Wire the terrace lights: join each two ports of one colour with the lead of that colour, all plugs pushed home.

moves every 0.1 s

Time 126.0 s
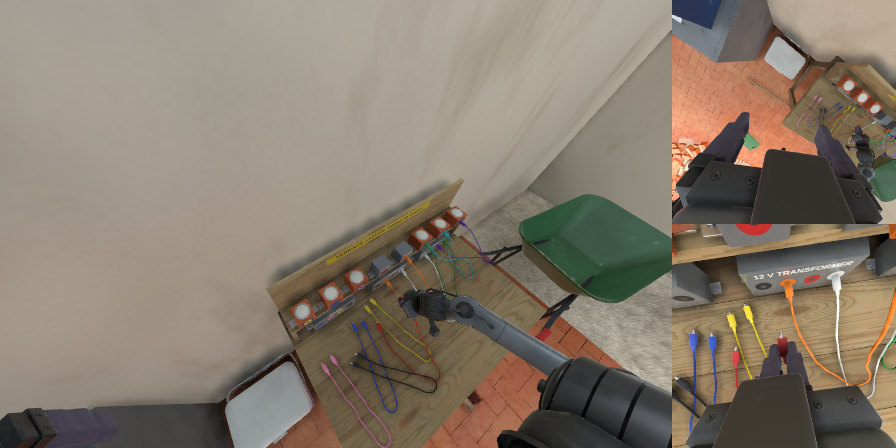C553 R565716326485591538583490556012e630631247 L435581233500600500552500585094e411511160

R519511548504501495500
R514521538503500496500
R508527527502500497500
R503526515
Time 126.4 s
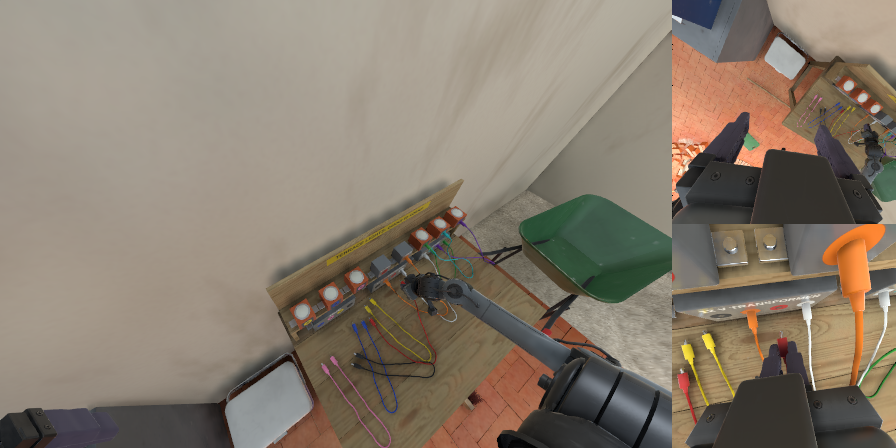C553 R571724343491590542582483554012e625635257 L435581233500600500552500585094e411511160

R499520507
R499510503
R499503501
hold
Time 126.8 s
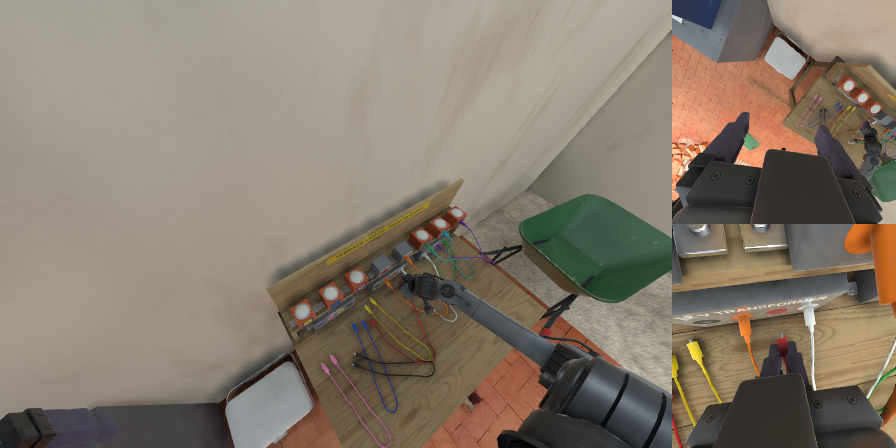C553 R571730345492590542582482554012e622637259 L435581233500600500552500585094e411511160

hold
hold
R498499504
R495499508
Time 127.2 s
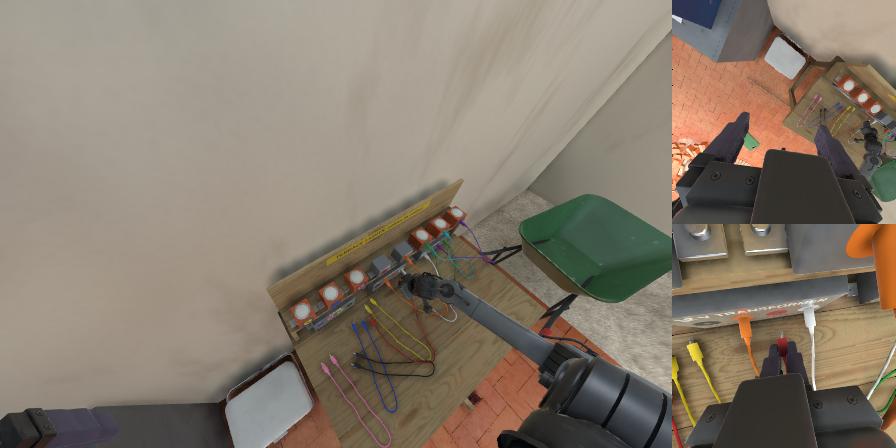C553 R570730346492590542582482554012e622637259 L435581233500600500552500585094e411511160

R493499510
R493499509
R494500508
R494500508
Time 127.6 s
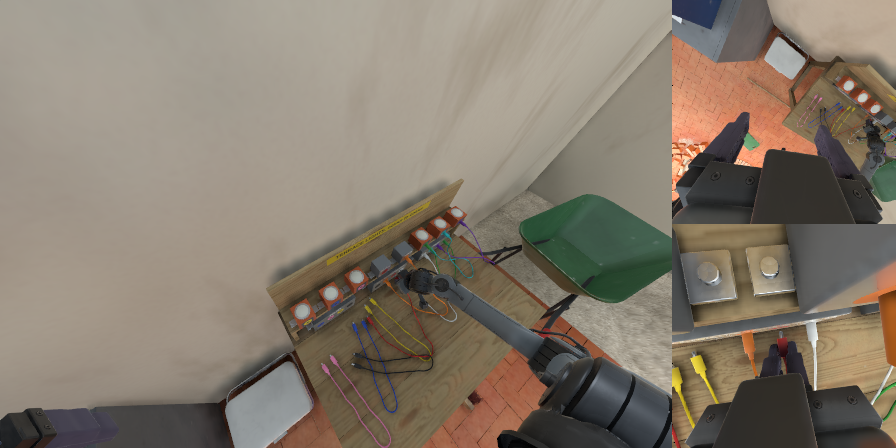C553 R568729350492590542582482554012e619639262 L435581233500600500552500585094e411511160

R494499508
R494499508
R492498511
R490497515
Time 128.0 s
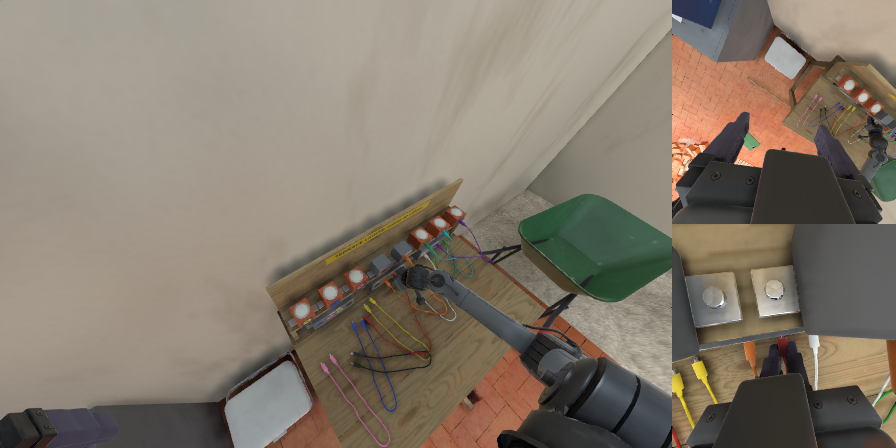C553 R566729352493591541582482555012e616640265 L435581233500600500552500585094e411511160

R489496517
R488495518
R488494516
R490494514
